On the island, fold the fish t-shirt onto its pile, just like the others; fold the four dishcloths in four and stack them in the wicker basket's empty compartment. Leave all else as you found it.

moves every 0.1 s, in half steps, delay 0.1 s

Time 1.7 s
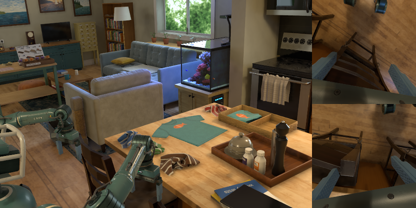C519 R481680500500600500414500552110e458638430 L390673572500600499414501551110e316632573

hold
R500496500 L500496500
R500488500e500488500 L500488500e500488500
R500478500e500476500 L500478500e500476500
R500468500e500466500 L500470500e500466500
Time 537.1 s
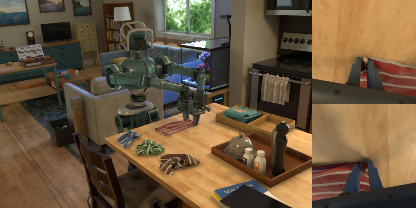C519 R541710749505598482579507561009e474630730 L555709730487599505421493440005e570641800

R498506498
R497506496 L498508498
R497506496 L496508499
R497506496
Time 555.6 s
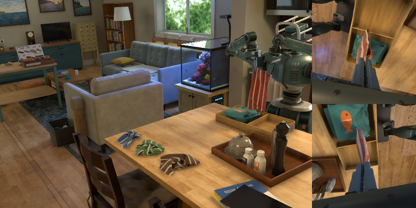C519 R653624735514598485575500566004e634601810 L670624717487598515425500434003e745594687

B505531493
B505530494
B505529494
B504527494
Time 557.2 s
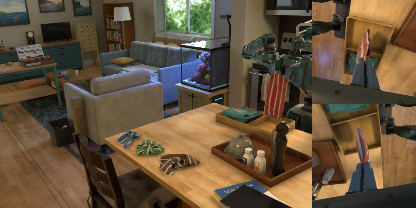C519 R669624708513598484578500562004e653601784 L684625688487598516422500438003e758594656

hold
hold
hold
hold
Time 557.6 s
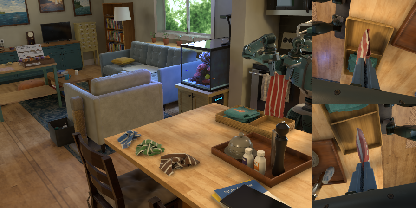C519 R669624707513598484578500562004e654601784 L684625688487598516421500438003e758594656

hold
R484504491 L484504493498500498500
R468510484502500502500 L469508486
R462514481 L460512483497500496500
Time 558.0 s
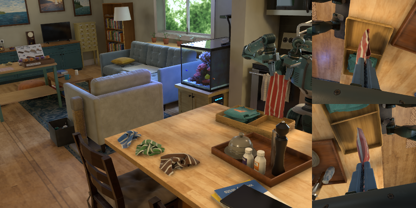C519 R667625706513598484578500562004e654601782 L682625687488598515422500438003e755595657

R464512481 L462512481497498496500
R466510482500498502500 L464510483496498499500
R464510481 L464508483496498499500
R464512481502500502500 L464510483497500496500
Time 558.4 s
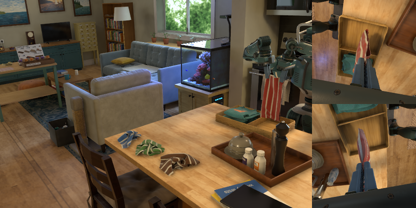C519 R658628702512598485578500563004e655603778 L674627683490599513422500437003e747597661

R464514481 L464512483497500496500
R470522481 L468522484
R476532482 L477534484e487512505
R480538482 L480538482
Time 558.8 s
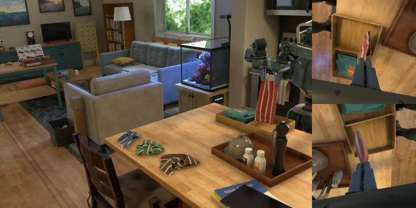C519 R651632698511598487578500563004e655606774 L666631679492599511422501437003e742599665

R480540482e500514490 L478538482
R478540482e500514488 L478540482
R480536483e500516488 L481538485498500502500
R492532491498500502500 L491532494
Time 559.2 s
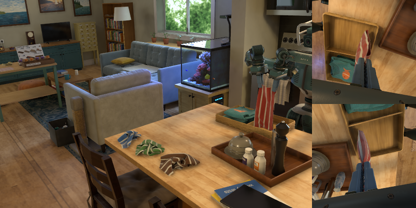C519 R647641694511598487578500563004e655609771 L662640675492599511423500437003e739603665

R502526502497500505500 L503526504496500503500
R508522509 L510522508497500505500
R510524510496500503500 L512522510497500505500
R517526513496500503500 L519526513
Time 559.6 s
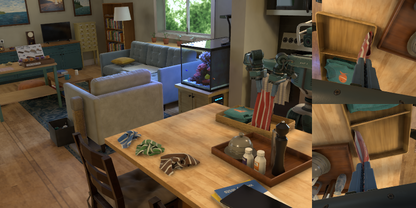C519 R647647694509598485577503563004e652612775 L662646676489599509423497437003e742605661

R525528522498500502500 L527528521498500502500
R529530525498500502500 L529528525499502504500
R529530525496500503500 L529528525e525500481
R529530525 L529530523498500502500e524496485
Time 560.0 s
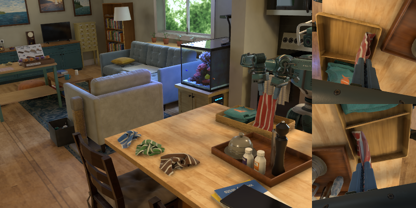C519 R653653699507598483577506563004e649615783 L668652680486599507422494437003e747606656

R529530525498502502500e491504526 L529528525496500503500
R527530523e492502530 L529528525498500502500
R527528523498500502500 L529528523498500502500
R527530523498500502500 L529530523498500502500
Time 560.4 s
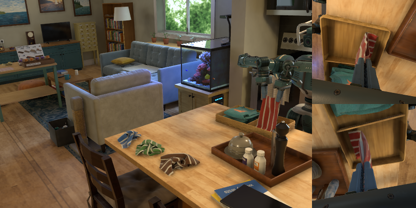C519 R659660704505598481577508563004e646617789 L674659685485599505423491437003e752606653

R529530523498500502500 L529530525498500502500
R529530525498500502500 L529528525
R527528523498500502500 L529526523498500502500
R527528523 L529526523
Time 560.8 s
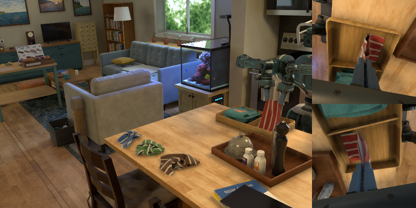C519 R666666709503598480577511563004e645619793 L681665691483598504423489437003e755607651

R529526523 L529526523
R529526523498500500500 L529526523
R529528523498500502500 L529526525e506498499
R527528523 L529526525498502502500
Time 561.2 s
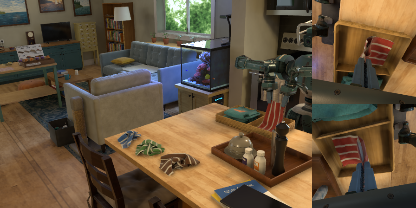C519 R672672715502598479577512563004e644622797 L687671696482598503423489437003e756608650

R527526525 L529526525
R529526523e498502511 L529526523
R529528523498500502500 L529528523
R527526523 L529526523
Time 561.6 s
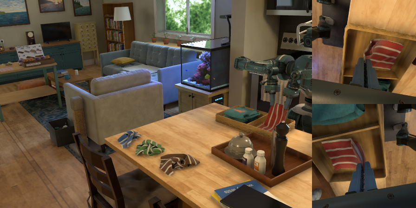C519 R679678720502598479577513563004e644623799 L694677701481598503423487437003e757608649

R527524521 L527524523498500502500
R517514513 L517514513
R505506505 L505506505
hold
